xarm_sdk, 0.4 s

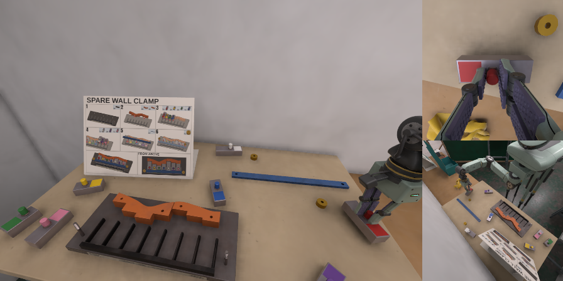R 651 -282 63, -1 0 -100, 92 40 -1, 18. Base. Camera 242 27 481, 80 27 -54, 32 -95 0
arm.set_servo_cartesian([650.7, -282.3, 62.7, -179.4, -0.2, 113.4])
arm.set_gripper_position(128)
base.move(0.0, 0.0, 0.0)

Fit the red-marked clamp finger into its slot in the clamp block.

arm.set_servo_cartesian([624.3, -205.0, 112.0, -179.8, 0.2, 111.5])
arm.set_gripper_position(3)
base.move(-0.1, 0.0, 0.0)
